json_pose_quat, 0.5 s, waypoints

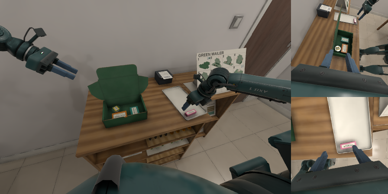R 411 -353 97, 26 5 -96, 16 -99 -1, 80. L 571 178 279, 1 -72 -70, -100 -1 0, 39. Base. Head -15 42. Camera 110 -22 499, 72 -19 -67, -26 -97 0
{"right": {"position": [0.411, -0.353, 0.097], "rotation": [0.017, -0.988, -0.080, -0.131], "gripper": 0.080}, "left": {"position": [0.571, 0.178, 0.279], "rotation": [0.274, 0.654, -0.648, 0.277], "gripper": 0.039}, "base": [0.000, 0.000, 0.000], "head": [-0.261, 0.734]}

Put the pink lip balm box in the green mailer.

{"right": {"position": [0.401, -0.387, 0.079], "rotation": [0.015, -0.988, -0.086, -0.131]}}
